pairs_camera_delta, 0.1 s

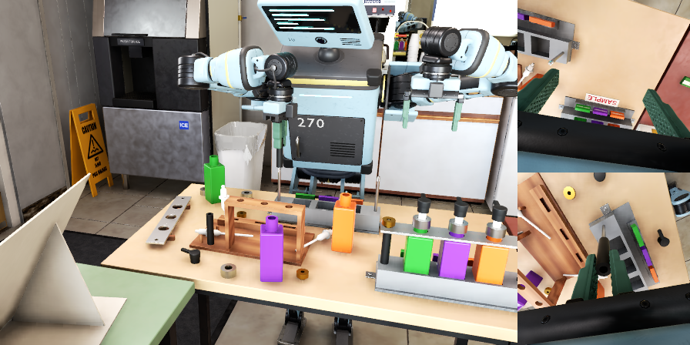R 59 -82 1259, 0 94 34, 50 -30 81, 16. L 443 -124 1178, 0 94 35, 97 8 -23, 110. Base. Camera 576, 0 -94 -34

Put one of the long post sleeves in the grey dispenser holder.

R: position x=+0 y=+10 z=+3 grip=-16 | L: position x=+0 y=+0 z=+0
